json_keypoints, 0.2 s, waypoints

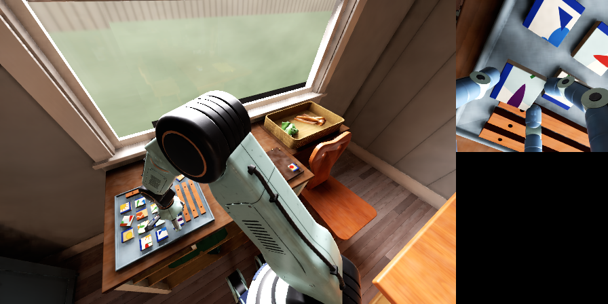R 370 250 50, 0 0 -100, 100 2 0, 44, tips 0 -45 146, 18 12 148, -19 13 148. Base. Camera 45 172 717, 61 -33 -72, -48 -88 0
{"arm": {"points": [370.5, 249.2, 170.2, 338.1, 249.0, 50.3, 402.1, 250.3, 50.1], "thumb": [0.0, -44.9, 146.0], "index": [18.2, 12.4, 148.0], "middle": [-19.1, 13.1, 148.1]}, "base": [0.0, 0.0, 0.000]}

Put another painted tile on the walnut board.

{"arm": {"points": [371.2, 214.7, 173.2, 346.5, 212.8, 53.3, 395.0, 217.6, 53.1], "thumb": [0.0, -39.7, 145.3], "index": [17.7, 9.9, 147.5], "middle": [-18.1, 10.4, 147.0]}}
